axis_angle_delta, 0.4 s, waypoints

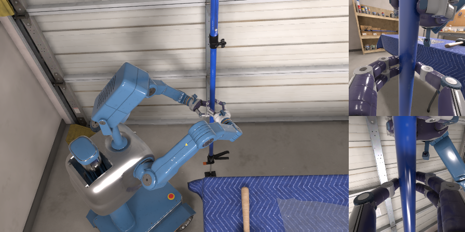R 632 -90 911, 34 94 0, -94 34 0, 23, tips 0 -20 145, 12 21 147, -12 21 146. L 630 -79 811, 17 -98 0, -98 -17 0, 24, tips 0 21 145, 12 -20 146, -12 -20 147. Camera -189 -842 2216, 36 50 -78, 74 -67 -9

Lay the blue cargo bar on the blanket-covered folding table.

right position: 0.1 -0.1 -0.1; rotation: 0.53 0.37 -0.76 0.1; gripper: 0.8; thumb: 0.0 2.1 -0.9; index: 0.0 -1.9 -0.7; middle: 0.0 -1.8 -0.6
left position: 0.0 0.0 -0.4; rotation: 0.73 0.66 -0.18 0.4; gripper: 3.1; thumb: 0.0 0.5 0.0; index: 0.0 -0.5 0.0; middle: 0.0 -0.5 0.0
